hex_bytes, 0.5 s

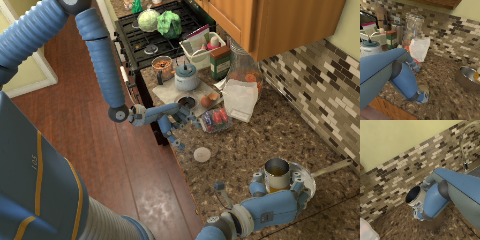R 227 815 412, 32 48 82, 95 -15 -28, 72, tips 24 24 198, 37 121 200, 7 123 199, -21 122 194. L -78 862 662, 58 73 -37, -57 3 -82, 66, tips 26 -12 198, 27 -138 200, 11 -70 120, -18 -64 106. Camera 1914, -10 75 65, 99 13 0

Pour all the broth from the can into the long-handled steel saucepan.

6B5BC1714681712807A1880D8017F58008008008008008008008008008058197288A091E71C914800800800800800800800800800800800800
